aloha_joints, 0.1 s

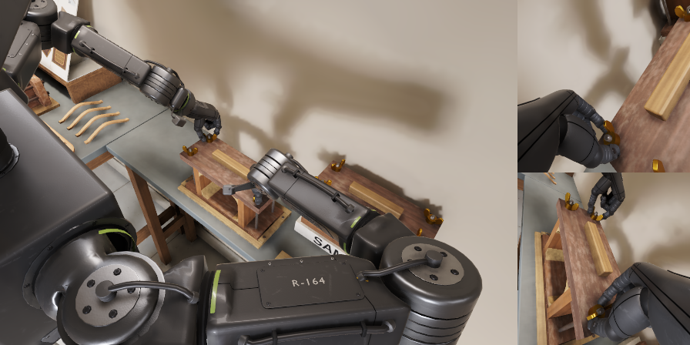R joints 92 47 -109 127 54 -45 46, 430 -65 156, -1 1 -100, 67 74 0, 9, tips 12 24 105, 13 54 106, 5 37 62, -8 34 56, -18 33 50. L joints 101 55 -119 124 47 -51 71, 485 164 156, 0 0 -100, -96 29 0, 9, tips 13 -24 105, 13 -55 106, 6 -36 62, -9 -34 55, -18 -33 50. Torso joints 753. Base. Camera 66 -385 761, 51 44 -74, 68 -73 3
[1.767, 0.955, -2.086, 2.161, 0.813, -0.890, 1.233, 0.11, 0.013, -0.024, 0.105, 0.013, -0.055, 0.106, 0.006, -0.036, 0.062, -0.009, -0.034, 0.055, -0.018, -0.033, 0.050, 1.614, 0.828, -1.910, 2.213, 0.949, -0.793, 0.806, 0.11, 0.012, 0.024, 0.105, 0.013, 0.054, 0.106, 0.005, 0.037, 0.062, -0.008, 0.034, 0.056, -0.018, 0.033, 0.050, 0.753, 0.000, 0.000, 0.000]

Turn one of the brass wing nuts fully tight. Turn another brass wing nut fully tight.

[1.812, 0.980, -2.135, 2.118, 0.948, -0.712, 0.929, 0.10, 0.013, -0.025, 0.105, 0.013, -0.054, 0.106, 0.005, -0.036, 0.062, -0.009, -0.033, 0.055, -0.018, -0.033, 0.049, 1.557, 0.801, -1.855, 2.259, 0.797, -0.974, 1.104, 0.11, 0.013, 0.024, 0.105, 0.013, 0.054, 0.106, 0.005, 0.037, 0.063, -0.009, 0.034, 0.056, -0.018, 0.033, 0.050, 0.753, 0.000, 0.000, 0.000]
